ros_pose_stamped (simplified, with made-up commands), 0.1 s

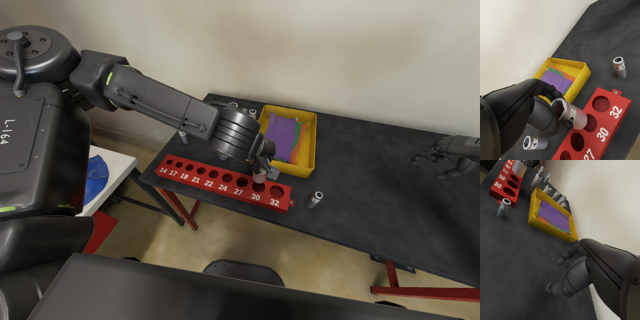R 418 -420 177, 10 -10 -99, 70 71 0, 25, tips 12 13 105, 13 66 105, 5 37 62, -8 34 56, -18 33 50. L 390 -14 149, 0 0 -100, -87 49 0, 33, tips 13 -17 105, 20 -62 105, 6 -63 105, -8 -36 47, -18 -35 43. Base. Head 8 52. Camera 127 8 503, 61 9 -79, 14 -99 0
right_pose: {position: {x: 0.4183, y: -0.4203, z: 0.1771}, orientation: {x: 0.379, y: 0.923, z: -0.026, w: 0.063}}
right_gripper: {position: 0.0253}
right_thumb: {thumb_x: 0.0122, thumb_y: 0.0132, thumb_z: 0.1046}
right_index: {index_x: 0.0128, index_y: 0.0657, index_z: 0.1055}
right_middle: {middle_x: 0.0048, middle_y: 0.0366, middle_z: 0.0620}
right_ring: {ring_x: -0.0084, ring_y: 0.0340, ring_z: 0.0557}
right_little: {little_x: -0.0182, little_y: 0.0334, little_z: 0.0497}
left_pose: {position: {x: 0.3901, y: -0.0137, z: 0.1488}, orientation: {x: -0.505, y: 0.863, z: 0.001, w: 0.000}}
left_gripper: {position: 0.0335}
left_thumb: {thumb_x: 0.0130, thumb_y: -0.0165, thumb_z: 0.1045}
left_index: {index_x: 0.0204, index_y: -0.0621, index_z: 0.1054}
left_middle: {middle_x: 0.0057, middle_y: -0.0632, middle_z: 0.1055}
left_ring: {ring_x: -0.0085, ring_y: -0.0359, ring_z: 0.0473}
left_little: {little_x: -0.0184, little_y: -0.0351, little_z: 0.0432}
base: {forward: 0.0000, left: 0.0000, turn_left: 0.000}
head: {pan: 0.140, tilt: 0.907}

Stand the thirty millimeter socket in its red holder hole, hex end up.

right_pose: {position: {x: 0.4183, y: -0.4202, z: 0.1773}, orientation: {x: 0.379, y: 0.923, z: -0.026, w: 0.063}}
right_gripper: {position: 0.0251}
right_thumb: {thumb_x: 0.0123, thumb_y: 0.0137, thumb_z: 0.1046}
right_index: {index_x: 0.0128, index_y: 0.0654, index_z: 0.1055}
right_middle: {middle_x: 0.0048, middle_y: 0.0367, middle_z: 0.0620}
right_ring: {ring_x: -0.0084, ring_y: 0.0339, ring_z: 0.0551}
right_little: {little_x: -0.0180, little_y: 0.0334, little_z: 0.0498}
left_pose: {position: {x: 0.3863, y: -0.0154, z: 0.1167}, orientation: {x: -0.504, y: 0.864, z: 0.002, w: -0.003}}
left_gripper: {position: 0.0183}
left_thumb: {thumb_x: 0.0150, thumb_y: -0.0461, thumb_z: 0.0945}
left_index: {index_x: 0.0185, index_y: -0.0480, index_z: 0.1022}
left_middle: {middle_x: 0.0052, middle_y: -0.0472, middle_z: 0.0995}
left_ring: {ring_x: -0.0087, ring_y: -0.0362, ring_z: 0.0472}
left_little: {little_x: -0.0181, little_y: -0.0351, little_z: 0.0432}
base: {forward: 0.0000, left: 0.0001, turn_left: 0.000}
head: {pan: 0.141, tilt: 0.907}
